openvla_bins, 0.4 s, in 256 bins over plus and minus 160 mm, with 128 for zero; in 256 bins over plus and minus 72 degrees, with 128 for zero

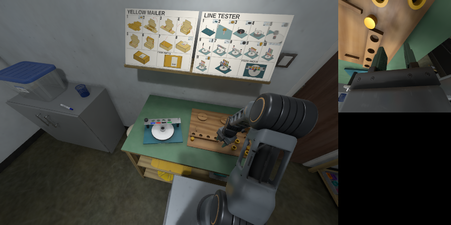R 337 186 757, -1 67 74, 41 68 -61, 42. Base. Camera 773, 0 -67 -74

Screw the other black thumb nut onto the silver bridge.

204 127 137 128 115 114 113 128 128 128
